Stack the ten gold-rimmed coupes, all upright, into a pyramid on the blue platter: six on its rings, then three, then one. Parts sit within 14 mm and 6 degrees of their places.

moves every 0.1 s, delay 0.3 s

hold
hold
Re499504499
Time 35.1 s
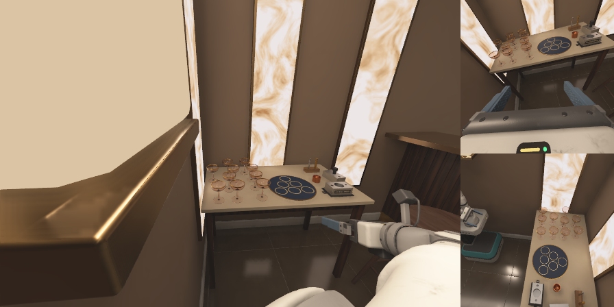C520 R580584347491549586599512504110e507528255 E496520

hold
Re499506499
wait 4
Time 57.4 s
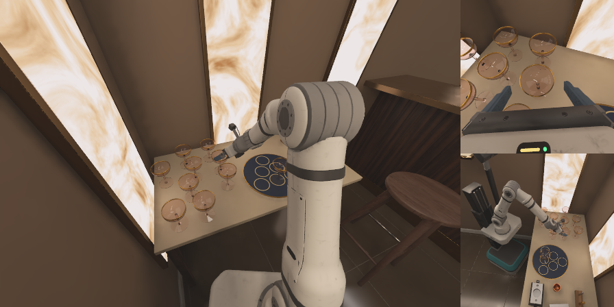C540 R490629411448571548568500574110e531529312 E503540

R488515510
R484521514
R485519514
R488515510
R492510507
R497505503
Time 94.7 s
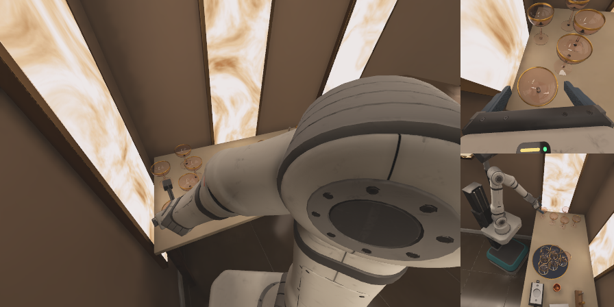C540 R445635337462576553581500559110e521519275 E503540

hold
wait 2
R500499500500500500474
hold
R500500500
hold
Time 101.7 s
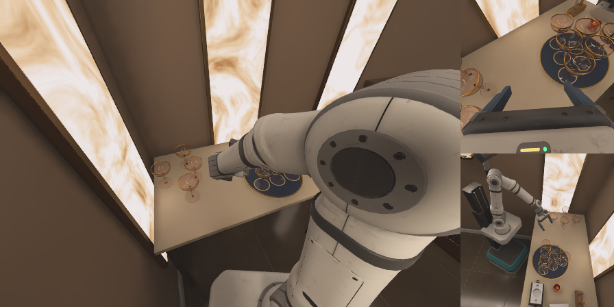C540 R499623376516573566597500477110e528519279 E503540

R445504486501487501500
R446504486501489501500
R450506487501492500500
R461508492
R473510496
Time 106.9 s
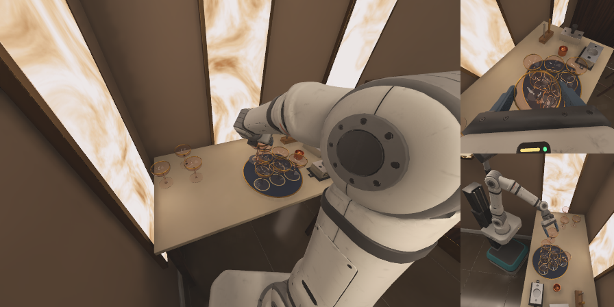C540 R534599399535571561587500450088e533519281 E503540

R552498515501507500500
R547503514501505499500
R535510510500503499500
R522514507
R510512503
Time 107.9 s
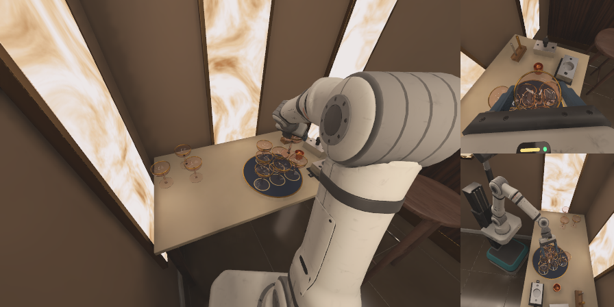C540 R573601411547571553575499434088e539522295 E503540

R499513499
R500512500
R500509500
R500506500
hold
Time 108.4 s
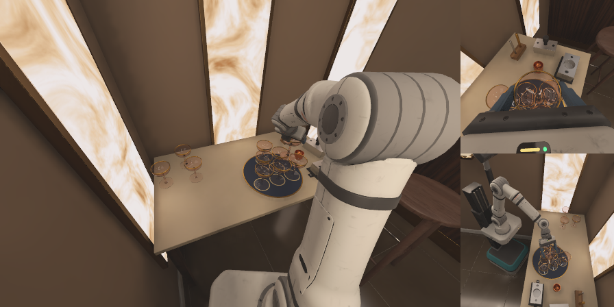C540 R572605410547571553575499434088e539522296 E503540

R500500499
hold
hold
R500500500500500500521
hold
hold
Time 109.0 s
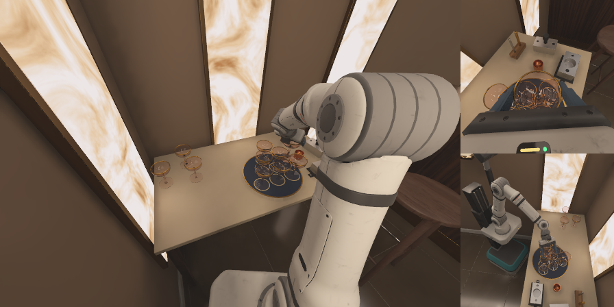C540 R572608410547571553575499434088e539523297 E503540

hold
hold
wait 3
R498492497
R494483495
R486473491
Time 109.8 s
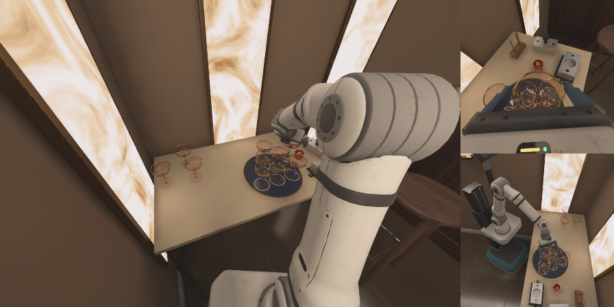C540 R572608410547571553575499434109e539523297 E503540

R477472489
R466478489500498500500
R457488490500496500500
R450501492500494500500
R446510493500493500500
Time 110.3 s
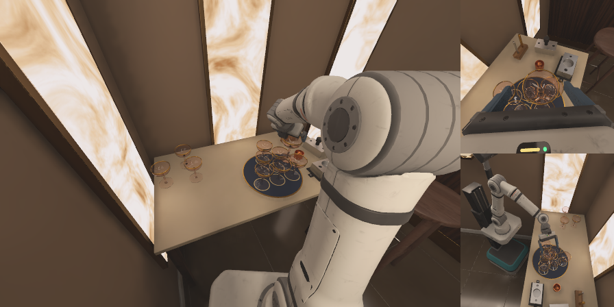C540 R565597407547571553575499434109e538521291 E503540

R446515494500492500500
R446516495500491501500
R446516495500490501500
R446516495500490501500
R446516495500490500500
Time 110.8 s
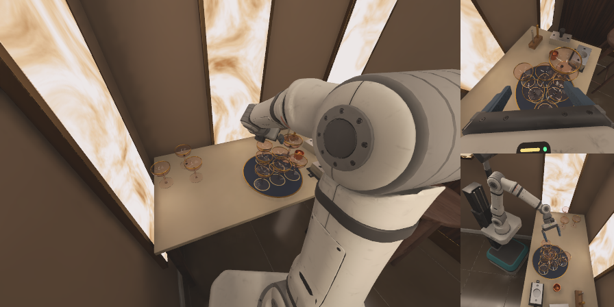C540 R539600403541570559583499444109e533520286 E503540

R446515495500491500500
R445515495500491500500
R445515495500490501500
R446516495499490501500
R446516495499490501500
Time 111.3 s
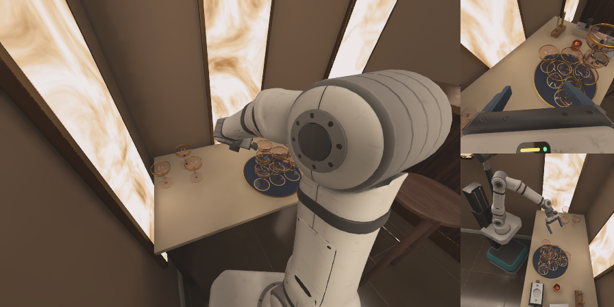C540 R510608400530570565591500458109e528521288 E503540

R445516495500490500500
R446515494500491500500
R446515494500491501500
R446515495500492501500
R448516495500493500500
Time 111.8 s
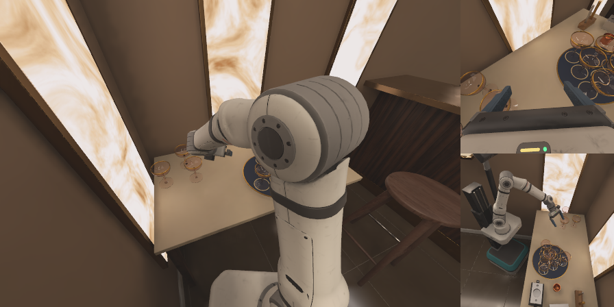C540 R482616397518571568597499475109e518523294 E503540

R451517496500495500500
R462517498
R474516500
R487511501
R496506501
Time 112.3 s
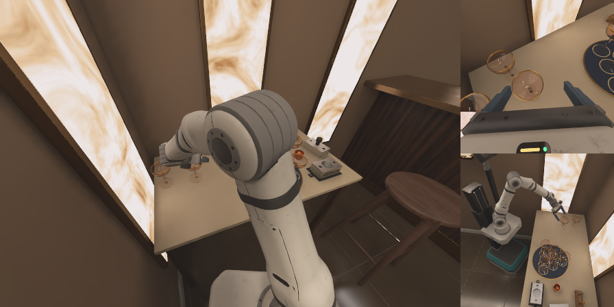C540 R455625395510571570599500486109e504529299 E503540

R500501501
hold
hold
R501500500
hold
hold
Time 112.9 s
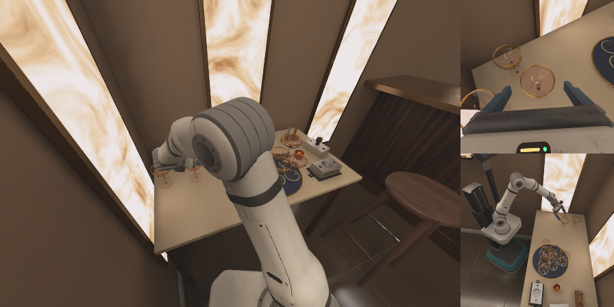C540 R450629395510571570599500486109e499533302 E503540

R501507508
R503515515
R504521520
R503520519
R502515516
R501510511
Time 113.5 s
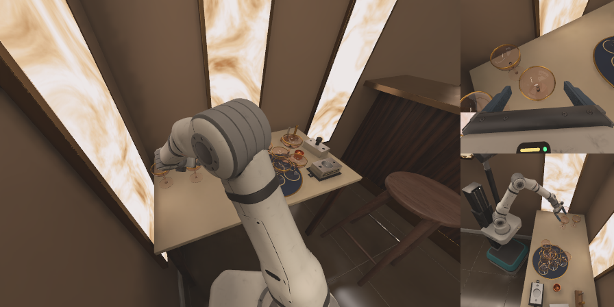C540 R451632398510571570599500486109e498534305 E503540

R501505505
hold
hold
R500499499
hold
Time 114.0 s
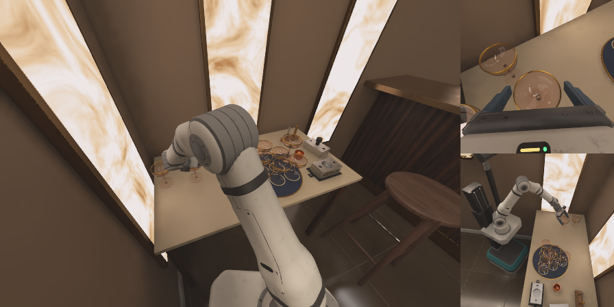C540 R452639405510571570599500486109e495539311 E503540

hold
R500500500500500500474
hold
hold
hold
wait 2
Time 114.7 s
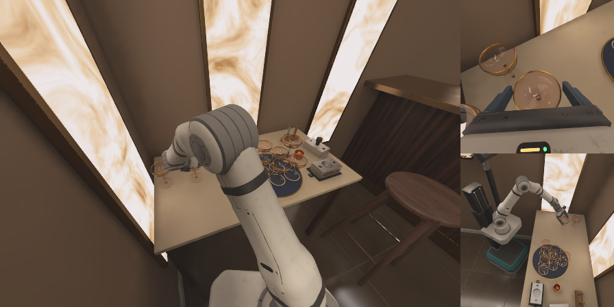C540 R452639405510571570599500486099e495539311 E503540

R500497500
R500493500
R504484500
R510475500
R521467499500501500500
R534465499500503500500
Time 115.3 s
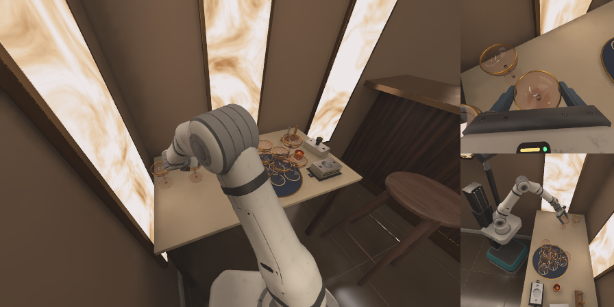C540 R452638405510571570599500486089e495538311 E503540

R545466499500505500500
R552470499500507500500
R554474499500509500500
R555476498500509500500
R556478498500509500500
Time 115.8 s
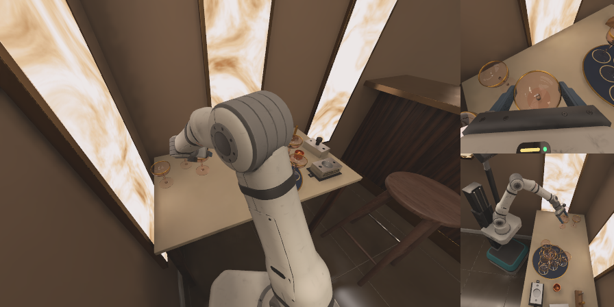C540 R465623405512571569598500482089e507530304 E503540

R556479498500509500500
R556480499500509499500
R556480499500509499500
R557480498501509500500
R557480498500508500500
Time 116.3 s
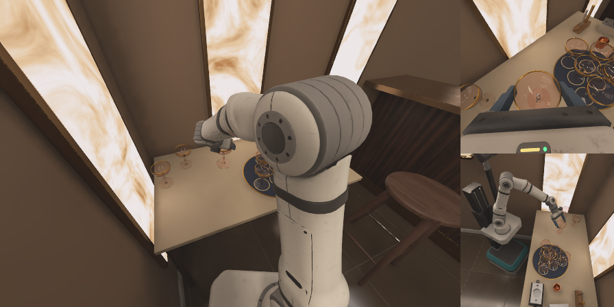C540 R494611404522571567595501468089e521523295 E503540

R556481498500508500500
R556483499500508499500
R556487498500508499500
R554491498500506500500
R545499499
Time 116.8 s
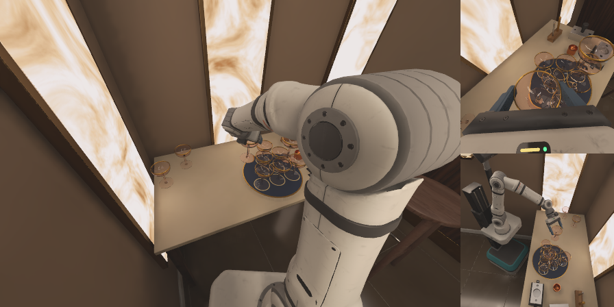C540 R523601403532571563589500454089e531520286 E503540

R531508499500502500500
R517512500
R506509500
hold
R500500500
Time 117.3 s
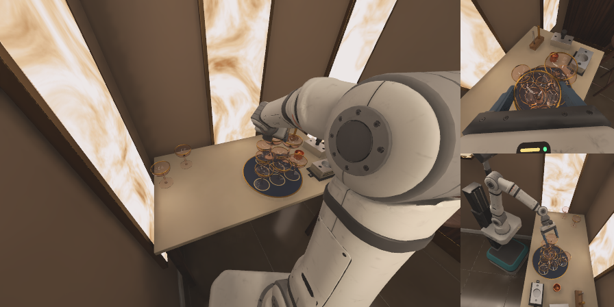C540 R548598403537571560585501447089e535519283 E503540

R500500500
hold
hold
R499505499
R498511498
R498513498
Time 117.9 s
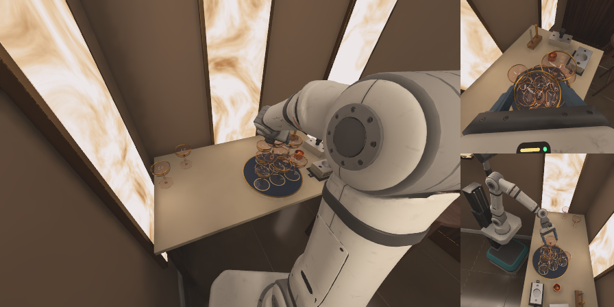C540 R550601403538571559584500446089e536519285 E503540

R499512498
R500509499
R500507500
hold
hold
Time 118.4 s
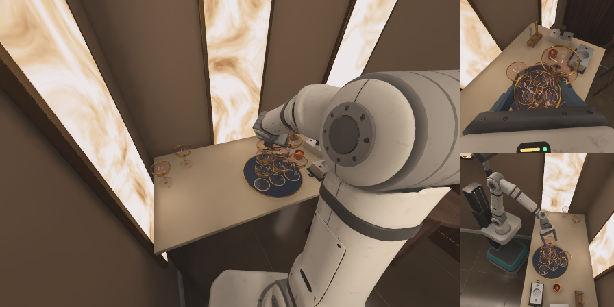C540 R549606402538571559584500446089e535520286 E503540

hold
R500500499500500500521
hold
hold
hold
hold
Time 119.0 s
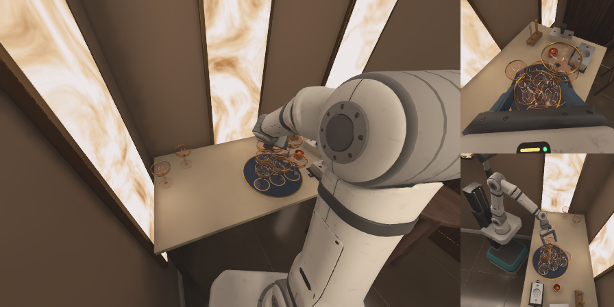C540 R549608402538571559584500446089e535520287 E503540

hold
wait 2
R499495499
R497489497
R492478493502499500500
R485469492503497500500
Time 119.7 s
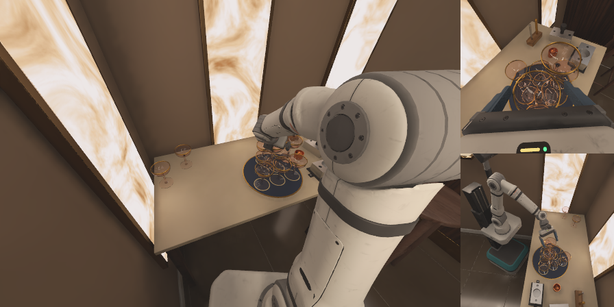C540 R549608402538571559584500446110e535520287 E503540

R473466493505492500500
R461471498507487500500
R455483503507484499500
R453494507506482498500
R454503510504480498500
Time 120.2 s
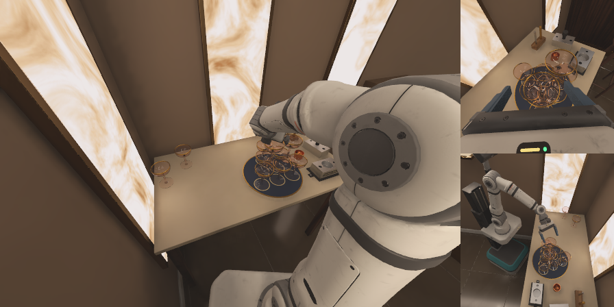C540 R543596399535568564587502451110e535518278 E503540

R455508511503479498500
R456512511502480498500
R456515512501480498500
R456517512501479498500
R456518512500479499500
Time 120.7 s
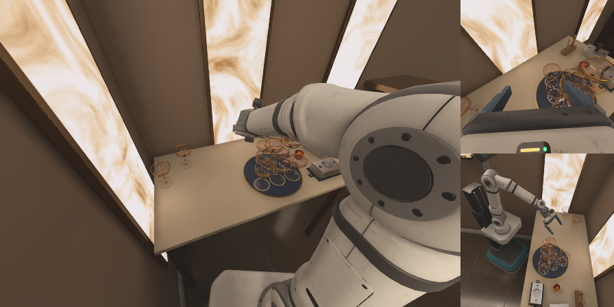C540 R519593403513561578598503481110e535518276 E503540

R455518512499480499500
R455518512499480499500
R455519512499479500500
R456519512499479500500
R456519511498480500500
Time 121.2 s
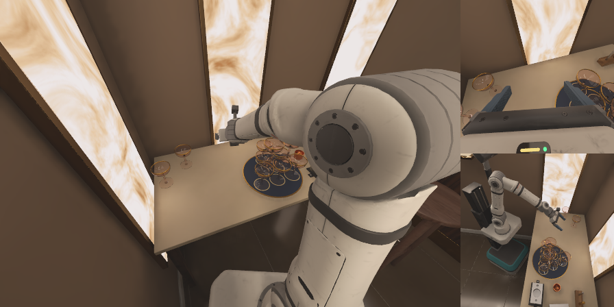C540 R496602409487560579598499517110e530520287 E503540

R456519511498480500500
R456519510498480500500
R455519511498479499500
R454520511498480499500
R454521512498481499500
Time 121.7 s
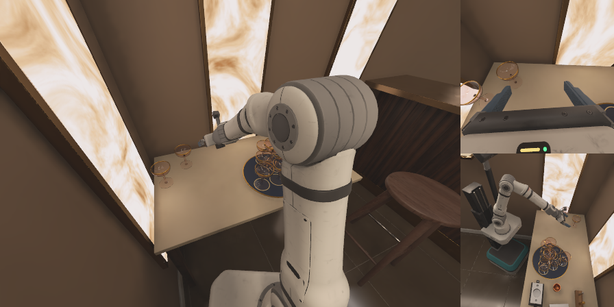C540 R473612415460562567586499551110e524525302 E503540

R454522512499484500500
R458522511499487500500
R469517509500492500500
R482512506
R492506503
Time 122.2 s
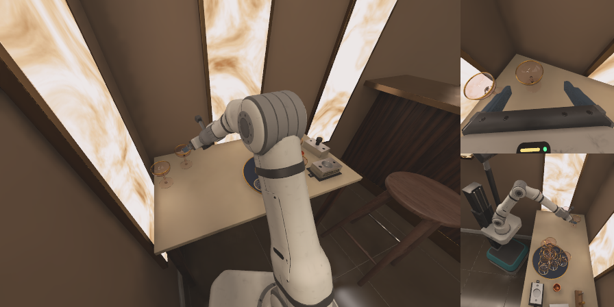C540 R449623420442565548564500577110e514536319 E503540

R497503501500500500500
hold
hold
hold
hold
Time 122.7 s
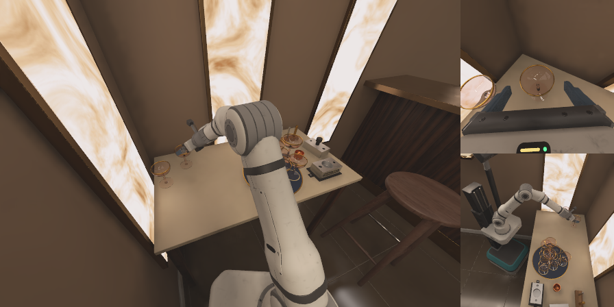C540 R439629423439566544558499582110e509542326 E503540

R493506505
R486513510
R481519514
R482518513
R486513509
R491509506
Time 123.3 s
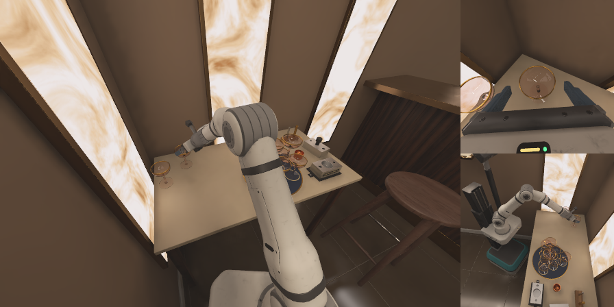C540 R437632425439566544558500582110e507545328 E503540

R496503503
R498501501
hold
hold
R501500500500500500474
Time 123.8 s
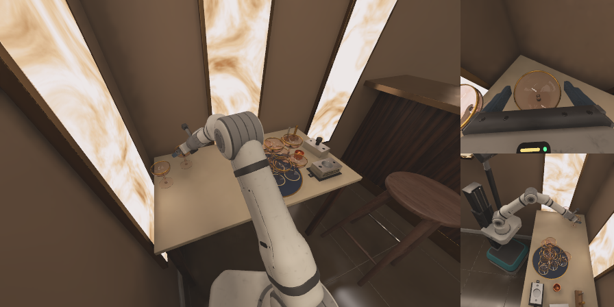C540 R430638430439566544558500582110e503552333 E503540

hold
hold
hold
hold
hold
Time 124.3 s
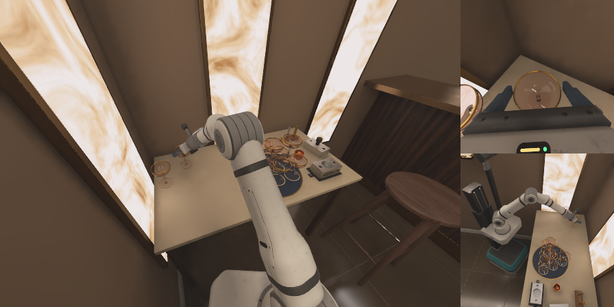C540 R430638430439566544558500582100e503552333 E503540

R500499500
R500495500
R501489500
R506479500
R514472499
R529468499500501500500
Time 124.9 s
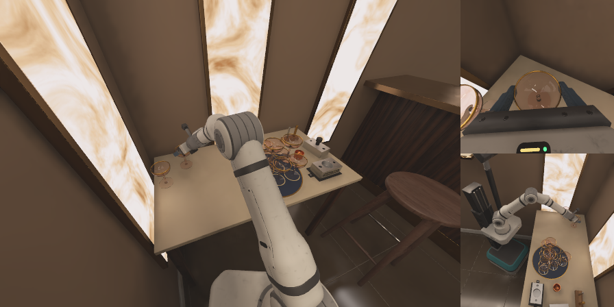C540 R430638430439566544558500582089e503552333 E503540

R541468499500503501500
R549471498500505501500
R552476498500506500500
R554479498500507499500
R555481499500507500500
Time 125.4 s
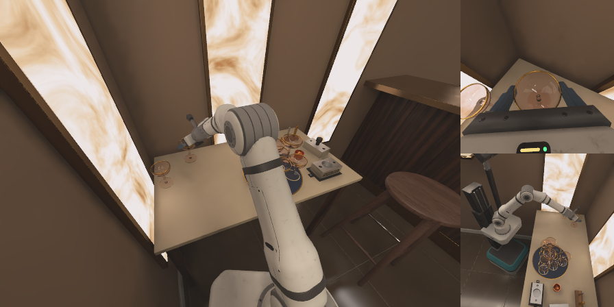C540 R441624430439565545559500581089e510543328 E503540

R556483499500507500500
R556484499500507500500
R556484498500508500500
R556484498500508500500
R556484498500507499500
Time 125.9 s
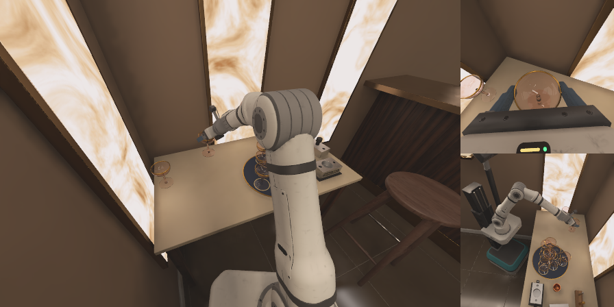C540 R469614429445565552568500573089e523533318 E503540

R556484499499507499500
R556484499500508500500
R556485499500508500500
R556485498500507500500
R556485498500507500500
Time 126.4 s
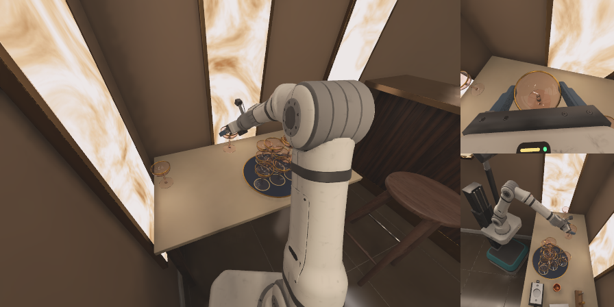C540 R498605428452566558577500563089e534528310 E503540

R557486498500507500500
R557489499500507500500
R555494499500505500500
R551499498500503500500
R538506498
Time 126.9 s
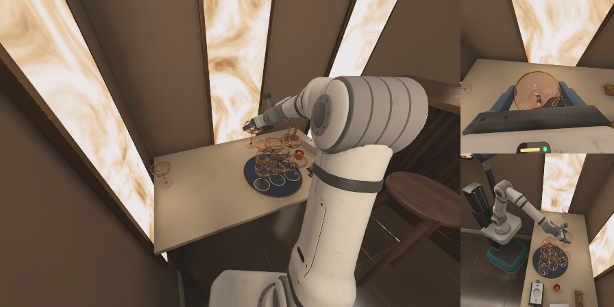C540 R528598427460565564585500553089e542525304 E503540

R524513499500501499500
R510512500
R503506500
hold
hold
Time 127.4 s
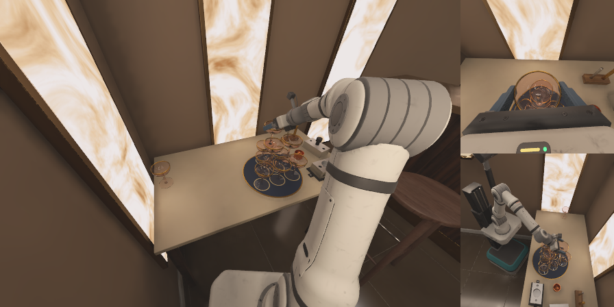C540 R550599426464566566588500548089e548526305 E503540

hold
R499505499
R498510498
R498513498
R499511499
R500509499
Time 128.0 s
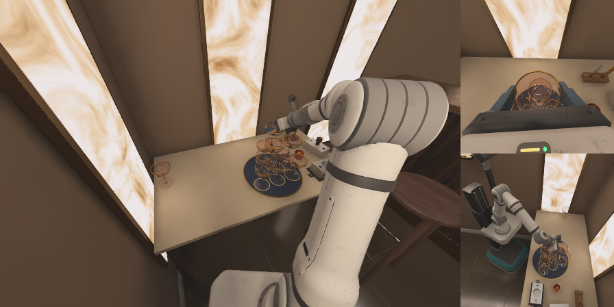C540 R551601426464566566588500548089e549526306 E503540

R500506500
hold
R500500500
hold
hold
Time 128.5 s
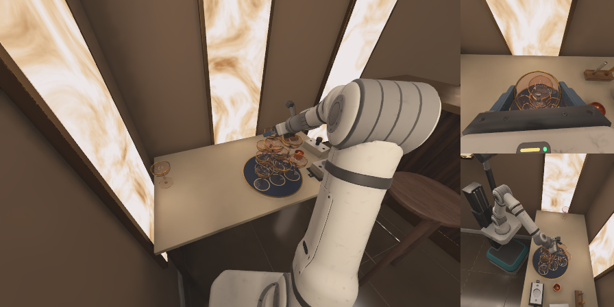C540 R551607426464566566588500548089e549527307 E503540

R500500499500500500521
hold
hold
hold
hold
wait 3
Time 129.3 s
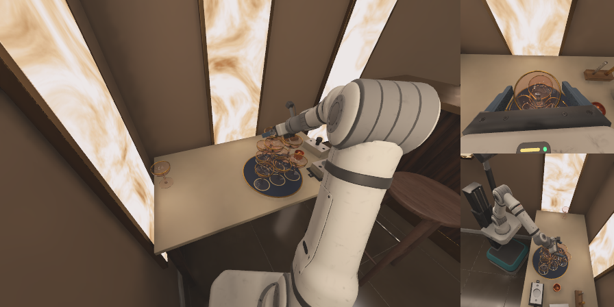C540 R551607426464566566588500548107e549527307 E503540

R502491497
R502482493
R498473488
R491471484500499500500
R477477483500497500500
R464487485500496500500
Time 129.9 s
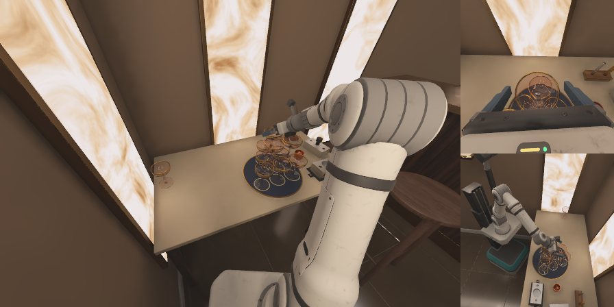C540 R551604425464566566588500548110e548526305 E503540

R452499487499492500500
R446507488499489500500
R444511488499486500500
R443512488499485500500
R443512488499484500500
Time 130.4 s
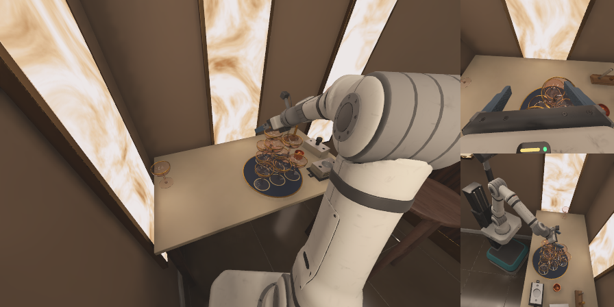C540 R537595417460566564585500553110e543522295 E503540

R442512488499484500500
R443512488499484500500
R443511488500484499500
R444511488500484499500
R443512487499483500500
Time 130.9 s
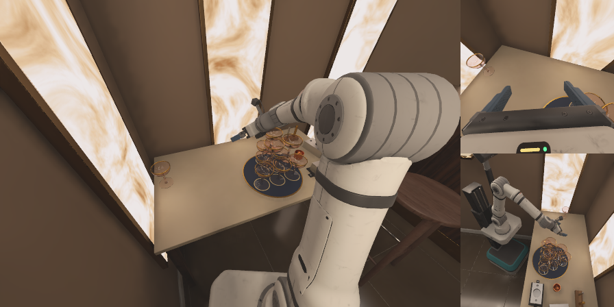C540 R507601411446567550568500574110e538522297 E503540

R444512488499484500500
R445512488500484500500
R444511487500484499500
R444511487500484499500
R445512488499484500500
